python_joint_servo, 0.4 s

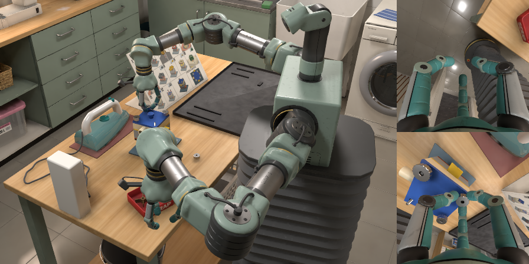R joints 102 23 -118 63 -95 89 -83, 625 -206 159, 0 0 -100, 1 -100 0, 19, tips 0 -18 146, 14 8 146, -17 9 146. L joints 116 82 -105 127 -121 119 -40, 335 403 225, 0 0 -100, 71 -70 0, 37, tips 0 27 146, 23 -13 146, -23 -13 146. Torso joints 434. Base. Camera 14 1153 1060, 23 -79 -57, -96 -28 0
right.servo_j([1.785, 0.405, -2.064, 1.100, -1.657, 1.558, -1.444])
right.gripper.move(0.019)
right.move_thumb(0.000, -0.018, 0.146)
right.move_index(0.014, 0.008, 0.146)
right.move_middle(-0.017, 0.009, 0.146)
left.servo_j([2.029, 1.431, -1.837, 2.212, -2.115, 2.076, -0.698])
left.gripper.move(0.037)
left.move_thumb(0.000, 0.027, 0.146)
left.move_index(0.023, -0.013, 0.146)
left.move_middle(-0.023, -0.013, 0.146)
torso.move(0.434)
base.move(0.000, 0.000, 0.000)

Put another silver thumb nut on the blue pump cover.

right.servo_j([1.769, 0.411, -2.036, 1.086, -1.684, 1.577, -0.344])
right.gripper.move(0.005)
right.move_thumb(-0.001, -0.004, 0.139)
right.move_index(0.001, -0.001, 0.139)
right.move_middle(-0.001, -0.002, 0.137)
left.servo_j([2.028, 1.428, -1.837, 2.209, -2.114, 2.075, -0.697])
left.move_thumb(0.000, 0.026, 0.146)
